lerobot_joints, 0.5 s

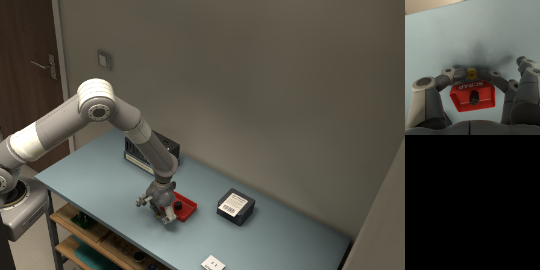R joints 60 46 14 106 -25 36 -110, 410 -386 45, 1 4 -100, 44 90 4, 18, tips 0 -23 157, 30 102 173, 0 19 159, -30 102 173. Torso joints 873. Base. Camera -629 -861 1272, 77 25 -58, 37 -93 9
{"j1.pos": 60.2, "j2.pos": 45.8, "j3.pos": 14.0, "j4.pos": 106.1, "j5.pos": -24.8, "j6.pos": 36.0, "j7.pos": -109.9, "grip.pos": 12, "thumb_x.pos": 0.0, "thumb_y.pos": -22.6, "thumb_z.pos": 157.2, "index_x.pos": 30.3, "index_y.pos": 101.8, "index_z.pos": 172.6, "middle_x.pos": 0.0, "middle_y.pos": 18.8, "middle_z.pos": 159.3, "ring_x.pos": -30.3, "ring_y.pos": 102.0, "ring_z.pos": 172.9, "t1.pos": 873.4, "forward.pos": 0.0, "left.pos": 0.0, "turn_left.pos": 0.0}

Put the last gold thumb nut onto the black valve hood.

{"j1.pos": 49.1, "j2.pos": 38.7, "j3.pos": 11.9, "j4.pos": 99.2, "j5.pos": -21.0, "j6.pos": 50.3, "j7.pos": -92.4, "grip.pos": 2, "thumb_x.pos": 0.0, "thumb_y.pos": -19.7, "thumb_z.pos": 156.0, "index_x.pos": 30.3, "index_y.pos": 100.6, "index_z.pos": 173.2, "middle_x.pos": 0.0, "middle_y.pos": 14.8, "middle_z.pos": 157.4, "ring_x.pos": -30.3, "ring_y.pos": 100.0, "ring_z.pos": 173.9, "t1.pos": 873.5, "forward.pos": 0.0, "left.pos": 0.0, "turn_left.pos": 0.0}
